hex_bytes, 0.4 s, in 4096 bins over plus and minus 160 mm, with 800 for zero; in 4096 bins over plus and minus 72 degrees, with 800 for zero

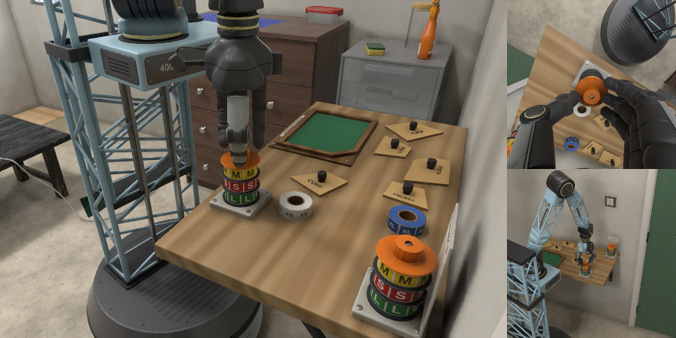R -23 281 557, 0 100 1, 2 0 100, 38, tips 0 -32 176, 30 29 178, 0 29 178, -30 29 178. Camera 400, 0 51 86, 100 0 0

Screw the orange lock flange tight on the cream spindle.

7F58038037FF7FB33DBE8800800800800800800800800800800800800
